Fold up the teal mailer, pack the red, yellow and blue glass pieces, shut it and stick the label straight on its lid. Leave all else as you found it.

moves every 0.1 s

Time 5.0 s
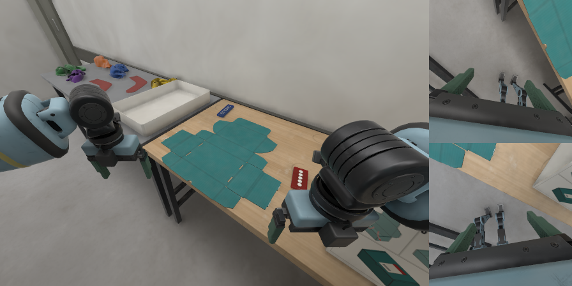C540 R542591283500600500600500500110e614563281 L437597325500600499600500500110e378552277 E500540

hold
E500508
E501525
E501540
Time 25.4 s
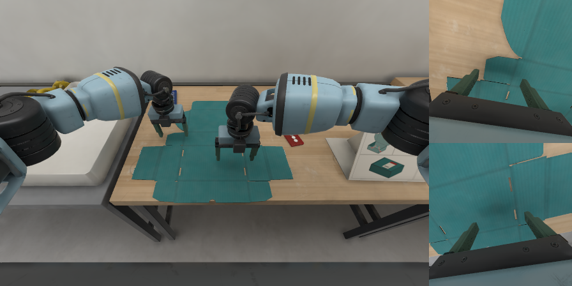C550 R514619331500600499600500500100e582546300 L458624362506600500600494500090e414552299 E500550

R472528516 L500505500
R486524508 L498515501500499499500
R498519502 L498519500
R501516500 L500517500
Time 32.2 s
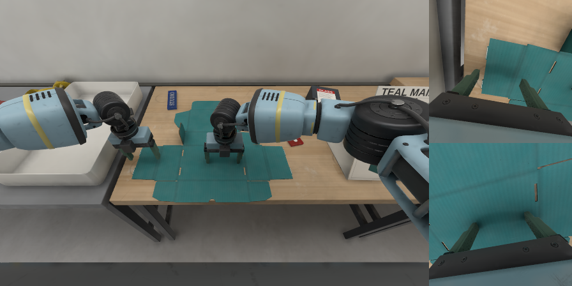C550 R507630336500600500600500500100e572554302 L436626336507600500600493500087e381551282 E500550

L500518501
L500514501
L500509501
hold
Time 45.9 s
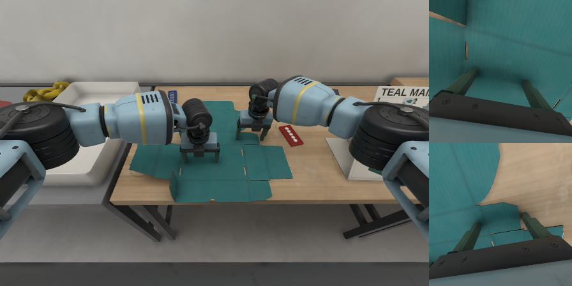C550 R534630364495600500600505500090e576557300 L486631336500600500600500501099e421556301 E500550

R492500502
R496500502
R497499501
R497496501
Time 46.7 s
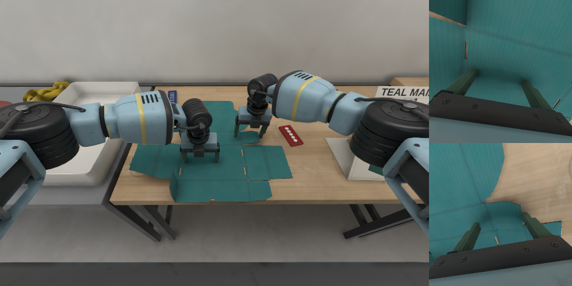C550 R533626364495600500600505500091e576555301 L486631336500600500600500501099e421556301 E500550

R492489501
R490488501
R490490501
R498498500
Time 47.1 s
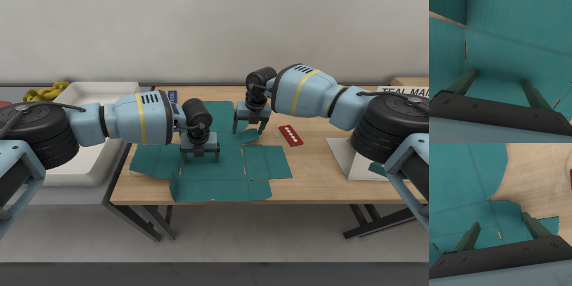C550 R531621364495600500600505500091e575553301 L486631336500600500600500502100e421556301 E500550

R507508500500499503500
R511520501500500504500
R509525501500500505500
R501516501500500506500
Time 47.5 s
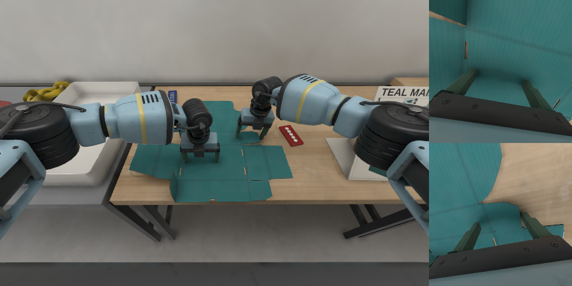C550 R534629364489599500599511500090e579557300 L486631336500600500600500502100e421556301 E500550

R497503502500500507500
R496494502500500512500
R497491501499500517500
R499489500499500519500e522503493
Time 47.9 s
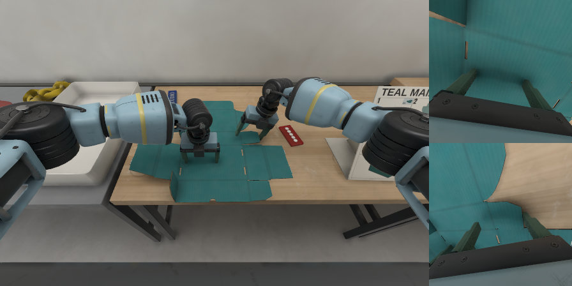C550 R533626364470595500595530500090e584559298 L486631336500600500600500502100e421556301 E500550

R499487501500500518500
R496486501500500515500
R493485501500500513500
R489485501
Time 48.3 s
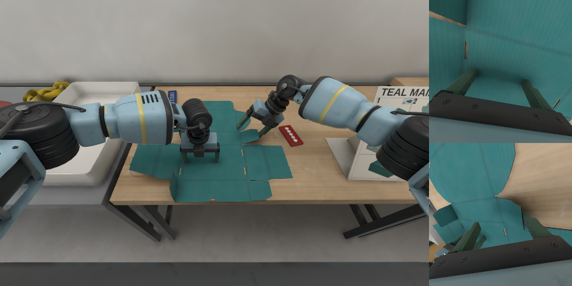C550 R531619364450587500587550500090e591560296 L486631336500600500600500502100e421556301 E500550

R487486501500500503490
R484487501
R485489501499500500476
R485492501
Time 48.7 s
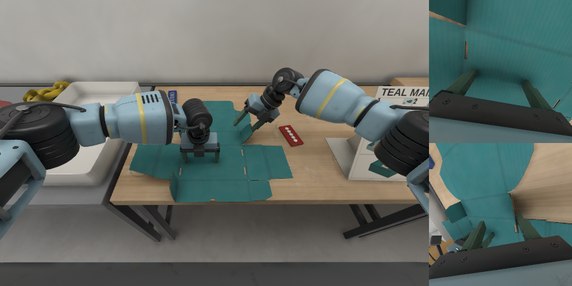C550 R525614364450586500586550500060e589558297 L486631336500600500600500502100e421556301 E500550

R484494501500500500478
R481499501
R477506501
R476513501
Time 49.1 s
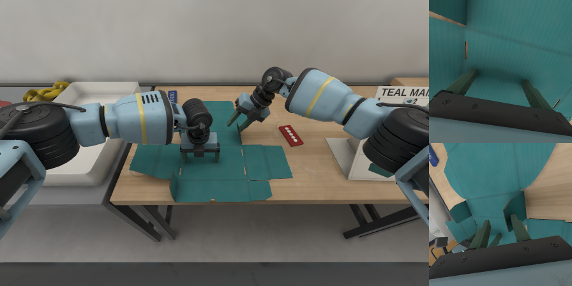C550 R516614364450586500586550501045e584558298 L486631336500600500600500502100e421556301 E500550

R476517501
R480519501
R485520501
R491518501
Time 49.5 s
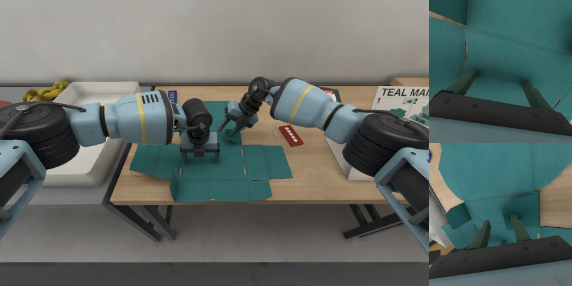C550 R509622364450586500586550500045e577562299 L486631336500600500600500502100e421556301 E500550

R494516501
R497511501
hold
R502495501
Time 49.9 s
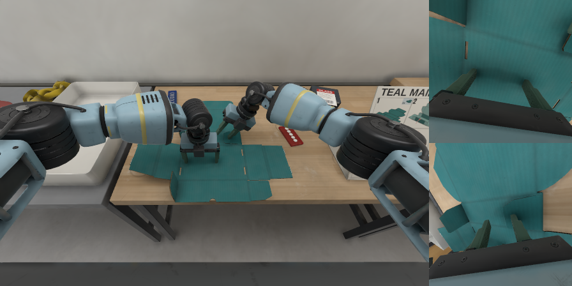C550 R508624364450586500586550500044e574564300 L486631336500600500600500502100e421556301 E500550

R507485501
R516476502
R524474502
R530478502
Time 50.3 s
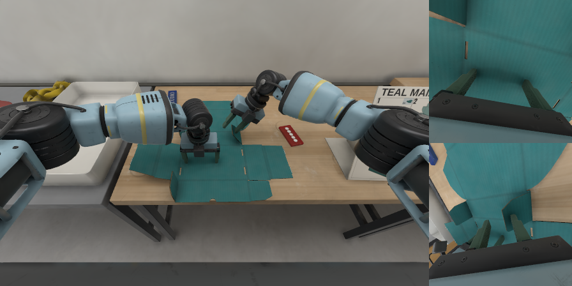C550 R515614364450586500586550501045e581559299 L486631336500600500600500502100e421556301 E500550

R533482500500500499517
R536485491499500496500
R537486482499500493535e536483488
R538492476500500491500e537483486
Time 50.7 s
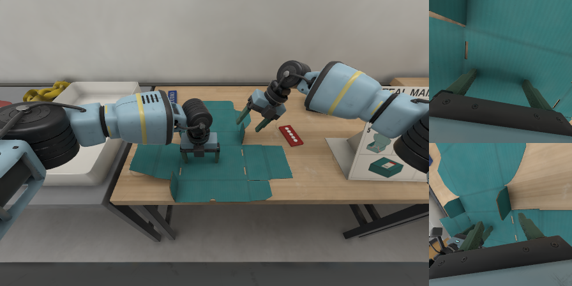C550 R531608358456590500590544500080e595554295 L486631336500600500600500502100e421556301 E500550

R538497475500500490510
R537505474499500487500
R536512474499500485503
R533521474500500485500
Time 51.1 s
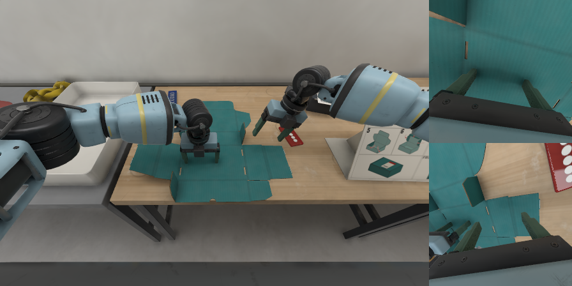C550 R546611347474597501597526500087e608549289 L486631336500600500600500502100e421556301 E500550

R530528476500500486500
R526533478499500486500
R522534481499499488500
R513529489499499493500
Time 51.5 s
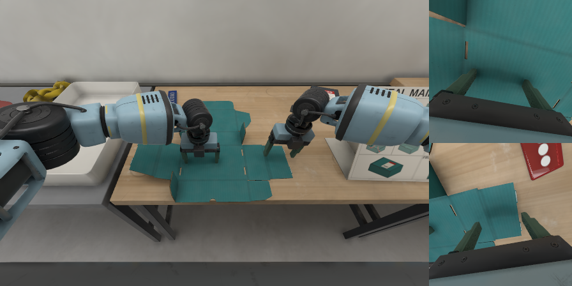C550 R557624337492600500600508501087e613551285 L486631336500600500600500502100e421556301 E500550

R504523497500500497503
R500518501e497504502
R500514501
R500508501
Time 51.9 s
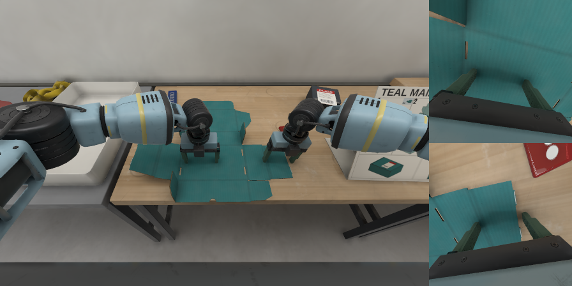C550 R557630337494600501600506500090e612553285 L486631336500600500600500502100e421556301 E500550

hold
hold
R496503502
R491501502
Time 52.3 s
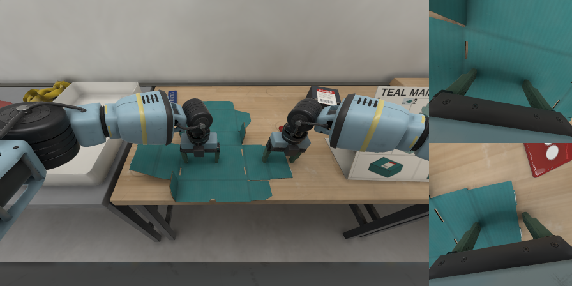C550 R557630337495600500600505500091e612553285 L486631336500600500600500502100e421556301 E500550

R489501502
R491501502
R494501502
R495499501
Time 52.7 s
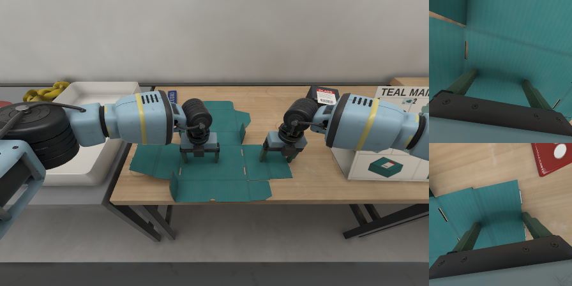C550 R554630337495600500600505500092e610553287 L486631336500600500600500502100e421556301 E500550

R495496501
R494493501
R493490501
R492488501
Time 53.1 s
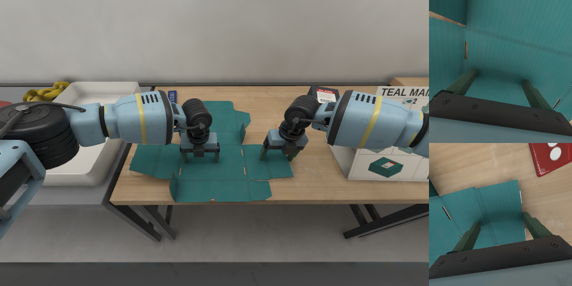C550 R554627337496600500600504500092e610552286 L486631336500600500600500502100e421556301 E500550

R490488501
R489488501
R488488501
R486488501
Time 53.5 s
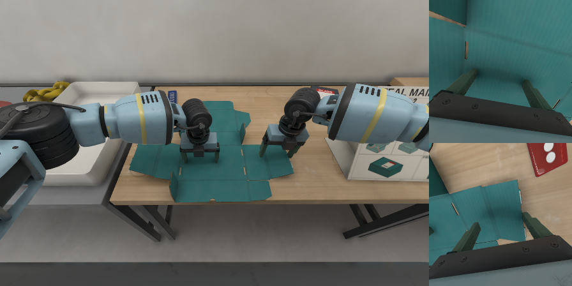C550 R552622337496600500600504500092e610550287 L486631336500600500600500502100e420556301 E500550

R485489501
R486492501
R497500501
R508510501
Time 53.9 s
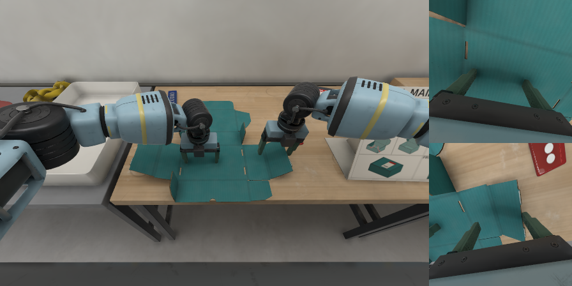C550 R551619337496600500600504500091e609548288 L486631336500600500600500502100e421556301 E500550

R514527502
R512537502
R504528501 L499510500
R497510501e497501502
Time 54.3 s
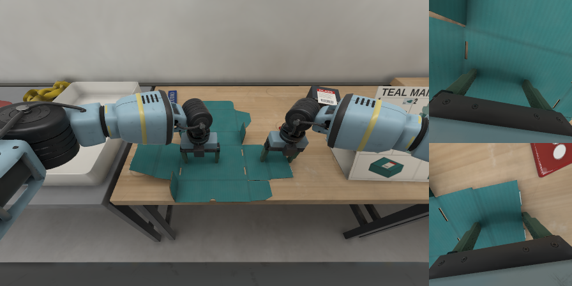C550 R555630337494600500600506500091e611554286 L486631336500600500600500502100e421556301 E500550

R494497501
R494493501
R493489501499500503500
R492487501499499505500
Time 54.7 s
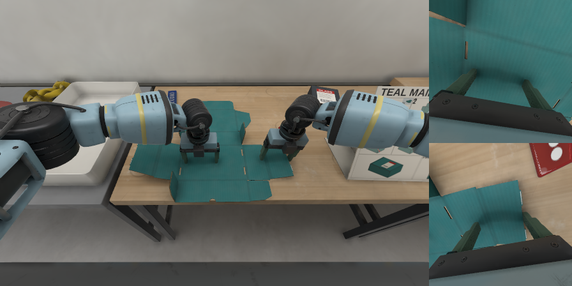C550 R554627337493600500600507500092e610552286 L486631336500600500600500502100e421556301 E500550

R492486501500499510500
R491485501500500516500
R492485501500500519500
R491485500500500520500
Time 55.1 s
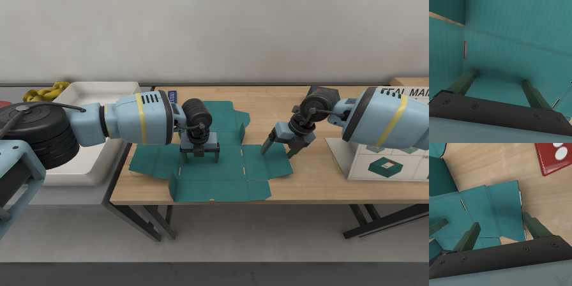C550 R552620337473596500596527500092e616552282 L486631336500600500600500502099e421556301 E500550

R490486500500500520500
R490486501500500520489
R488481501500500515500
R485476501500500509474
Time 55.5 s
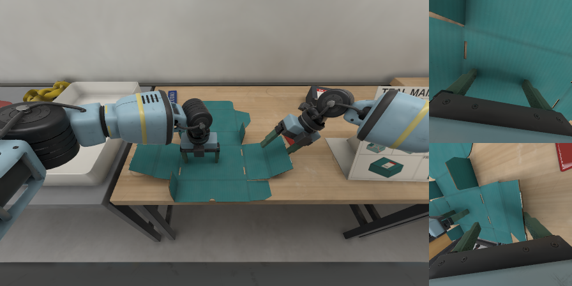C550 R548613337452588500588548500091e621555277 L486631336500600500600500501099e421556301 E500550

R479475501
R474477501499500501469e491489511
R470482501e487490514 Le501502500
R472487501e487495512
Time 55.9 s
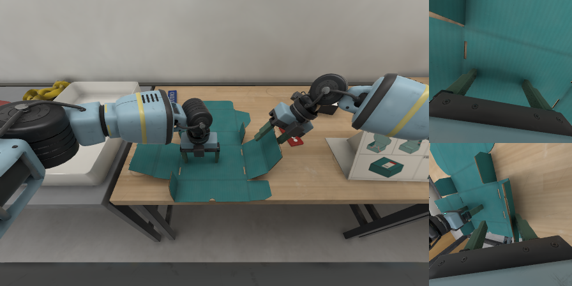C550 R537603337450587500587550500060e618551281 L486631336500600500600500502099e421556301 E500550

R495498501500500501500e499499501
R522511501
R541519502
R543518499500500500509
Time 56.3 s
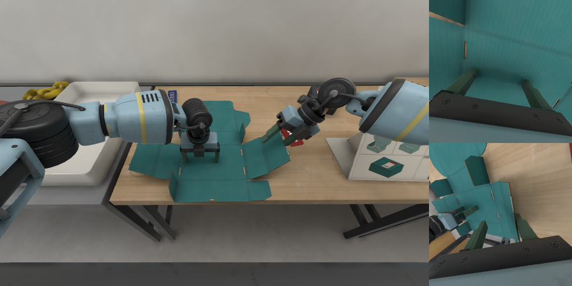C550 R547607337450586500586550500061e620552278 L486631336500600500600500502099e421555301 E500550

R532512483500500499500
R518505466500500498511
R510502457500500497500
R507501456500500496511e519492473
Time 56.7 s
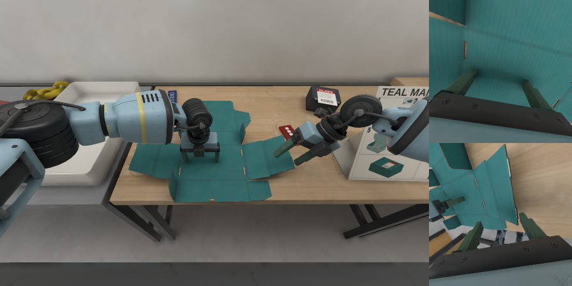C550 R555610322453588500588547500086e630552266 L486631336500600500600500501099e421555301 E500550

R504502464500500493500
R500504473500500490500
R492510483499500487500
R483515491499499485500
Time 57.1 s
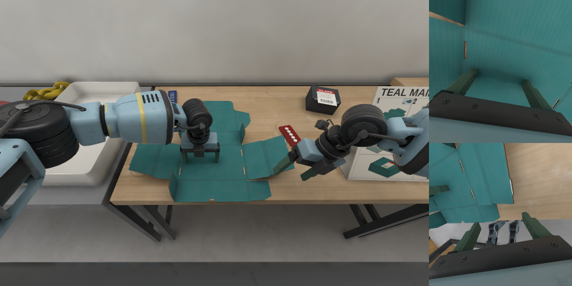C550 R553613311467595500595533500090e632550263 L486631336500600500600500501099e421556301 E500550

R473519496499499484500
R467522498500500484500
R465524499500500486500e458505543
R467524500500500488500
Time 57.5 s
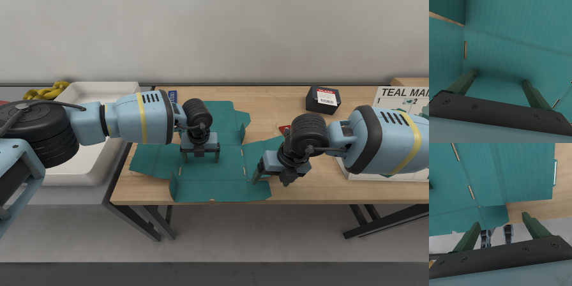C550 R539622310489599500599511501090e618552280 L486631336500600500600500501099e421555301 E500550

R478522501500500492500
R492520500
R500517500
R501514501
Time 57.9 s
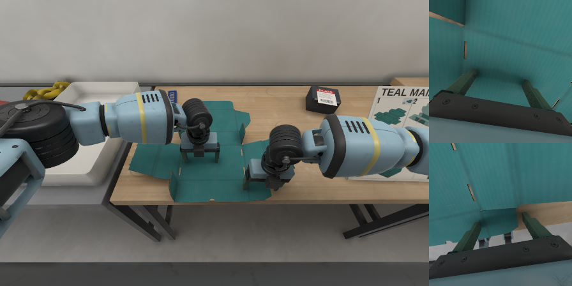C550 R536630310494600500600506500090e609556287 L486631336500600500600500501099e421555301 E500550

R500508501
R500504501
hold
hold
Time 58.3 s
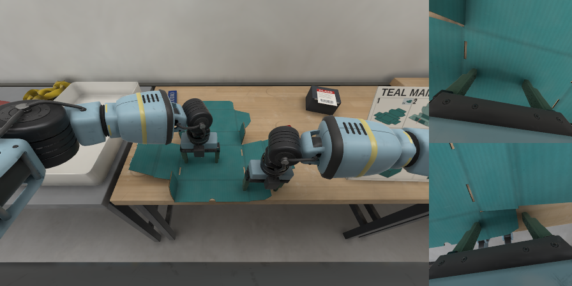C550 R536630310495600500600505500090e609557287 L486631336500600500600500501099e421555301 E500550

R496503501
R492501501
R490501501
R492501501
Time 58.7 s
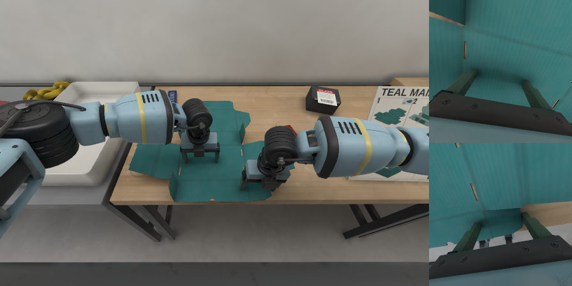C550 R533630310495600500600505500090e607557288 L486631336500600500600500501099e421555301 E500550

hold
R497499501
R496496501
R496493501
